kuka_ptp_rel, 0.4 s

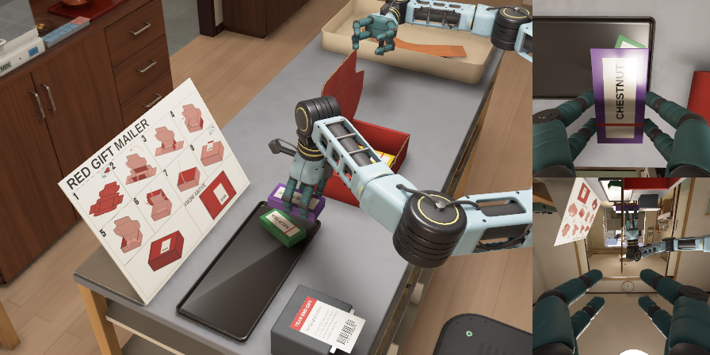R joints 92 47 -94 54 2 83 -1, 588 -187 1105, 1 100 0, -100 1 0, 42, tips 18 -29 131, 19 29 131, -19 29 131, -19 -29 131. L joints 101 51 -93 88 -87 92 -53, 544 274 956, 9 1 -100, 0 -100 -1, 50, tips 19 32 131, 19 -35 131, -19 -34 131, -19 32 131. Torso joints 618. Base. Camera 186 1087 1764, 37 -67 -64, -88 -47 -1

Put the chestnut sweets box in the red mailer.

R: PTP_REL {A1 -0.06, A2 -0.15, A3 0.00, A4 -0.30, A5 0.02, A6 0.15, A7 -0.03}
R: GRIP(42.6)
L: PTP_REL {A1 -0.25, A2 -9.39, A3 1.57, A4 8.08, A5 0.95, A6 0.03, A7 17.54}
L: GRIP(35.1)
